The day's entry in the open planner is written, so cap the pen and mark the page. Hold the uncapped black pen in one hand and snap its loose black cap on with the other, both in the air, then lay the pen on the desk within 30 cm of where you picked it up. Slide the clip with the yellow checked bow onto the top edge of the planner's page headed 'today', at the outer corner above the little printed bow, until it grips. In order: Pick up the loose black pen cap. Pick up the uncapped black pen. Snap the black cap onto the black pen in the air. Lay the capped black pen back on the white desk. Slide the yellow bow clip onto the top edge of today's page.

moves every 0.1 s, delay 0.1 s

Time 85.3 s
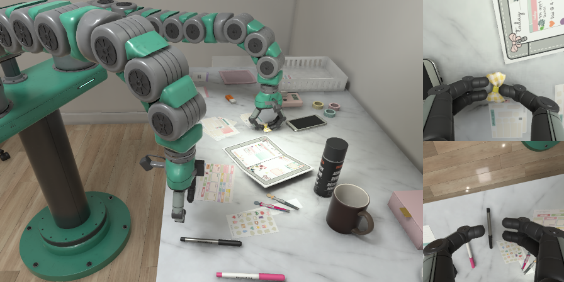C535 R484630371500600500510500600026t500478630i512521631m488521630e432544403 L548654487504600496402503480015t500517629i512485631m488483631e489575517

hold
Lt500497499i500503499m500504499
Lm500503499
hold
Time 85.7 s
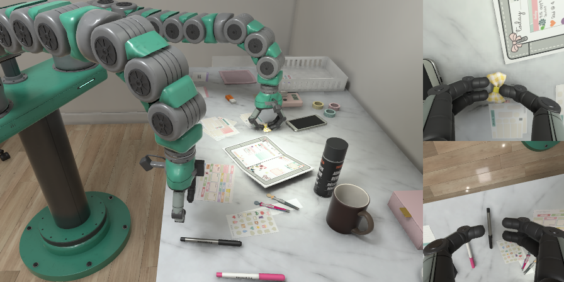C535 R484630371500600500510500600026t500478630i512521631m488521630e432544403 L548654487504600496402503480014t500517629i512486630m488485630e489575517

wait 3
L500502500
hold
hold
L500494499
L500487499
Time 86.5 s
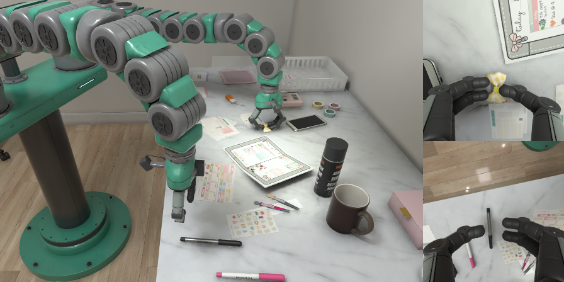C535 R484630371500600500510500600026t500478630i512521631m488521630e432544403 L548653487504600496402503480014t500517629i512486631m488486630e489575517

L502486497499497499500
L503491495499493498500
L504497491498488498500
L506499489498485497500
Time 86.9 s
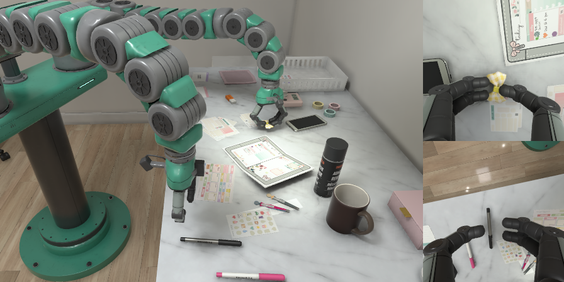C535 R484630371500600500510500600026t500478630i512521631m488521630e432544403 L550649484507600495405505470014t500517629i512486631m488486630e488572515

L507500488498484497500
L506500486497484497500
L506501487497484496500
L505501489498485497500
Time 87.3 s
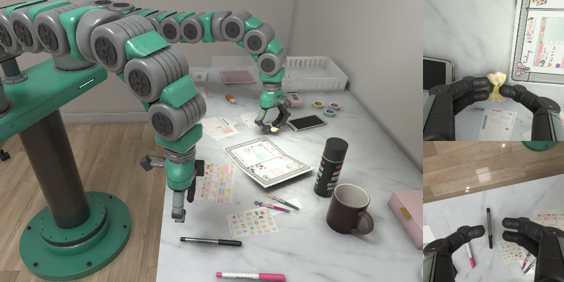C535 R484630371500600500510500600026t500478630i512521631m488521630e432544403 L553649479513599494415508448014t500517629i512486631m488486630e487573511

L504505492499490498500
L502509495499495498500
L501506499i500504498
hold
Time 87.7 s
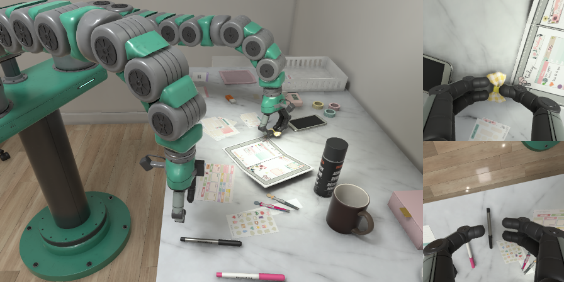C535 R484630371500600500510500600026t500478630i512521631m488521630e432544403 L554651477516598493421509439014t500517629i512486631m488486630e486574509

hold
Lm500502500
Lt500498500i500503499
hold
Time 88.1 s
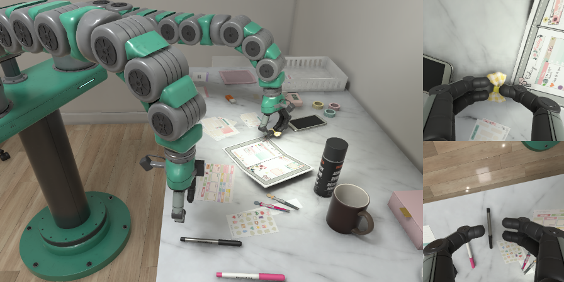C535 R484630371500600500510500600026t500478630i512521631m488521630e432544403 L554651477516598493421509439014t500517629i512486631m488486631e486574509

L499501500
L496502498500500502500t500498499
L493502496500500503500
L493503496500500503500
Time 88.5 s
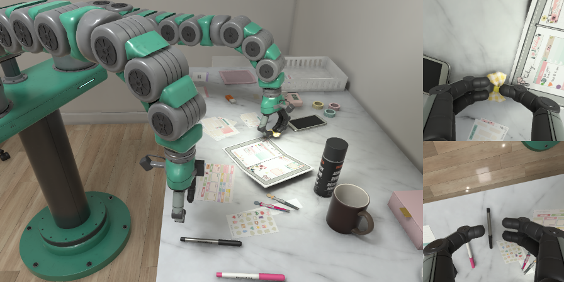C535 R484630371500600500510500600026t500478630i512521631m488521630e432544403 L552652476513599494421507439014t500517629i512486631m488486631e486575508

L495501497
L498501498
hold
hold
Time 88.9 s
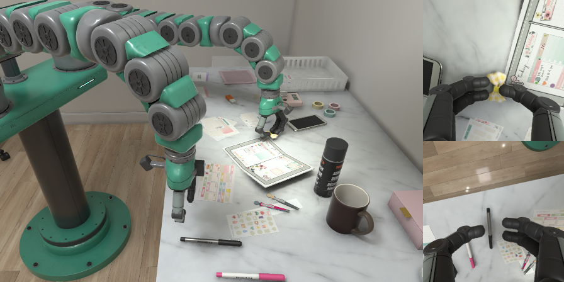C535 R484630371500600500510500600026t500478630i512521631m488521630e432544403 L551653475512599493421506439014t500517629i512486631m488486631e486575508

hold
Lt500499500i500501499m500501500
L500500500t500500499i500501500m500501500
Lt500501500i500499500m500499500
Lt500502500i500498500m500498500
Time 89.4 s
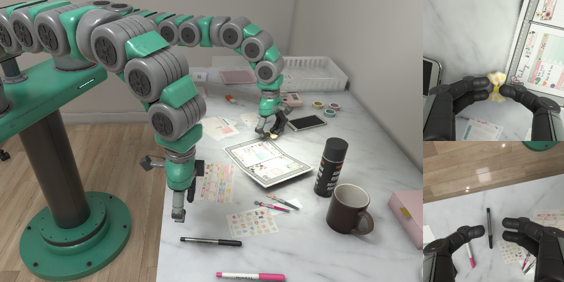C535 R484630371500600500510500600026t500478630i512521631m488521630e432544403 L551653475512599493421506439015t500518629i512486632m488486631e486575508

Lt500503500i500497500m500497500
Lt500503500i500497500m500496500
Lt500506500i500493499m500493499
Lt500504500
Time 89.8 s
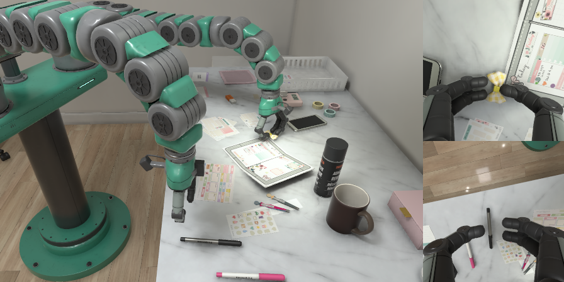C535 R484630371500600500510500600026t500478630i512521631m488521630e432544403 L551653475512599493421506439022t500521629i512482631m488482631e486575508

Lm500496500
Li500498500
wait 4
L500501500
hold
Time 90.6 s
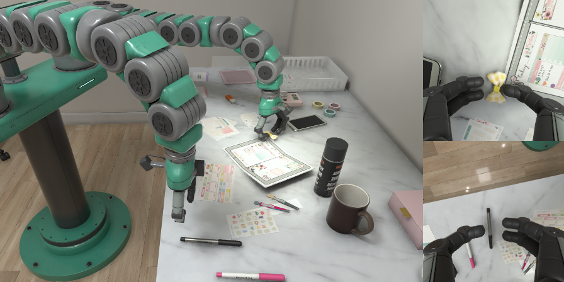C535 R484630371500600500510500600026t500478630i512521631m488521630e432544403 L551653475512599493421506439029t500524629i512478631m488478631e486575508

L500501500t500500501
hold
hold
hold
